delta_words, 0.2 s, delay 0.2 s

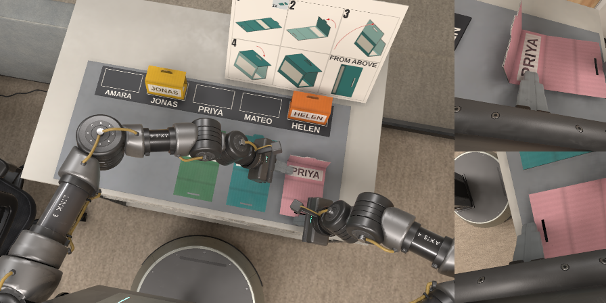R 176 1074 60, -33 94 6, 19 0 98, 0. L 153 1078 199, 76 63 -15, -19 0 -98, 0. Base. Camera 1879, -1 97 23, 100 1 0

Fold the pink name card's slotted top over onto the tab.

R right 6 up 54 away 30 tipaway 0 L left 1 down 6 tipleft 1 open 1 B500500500
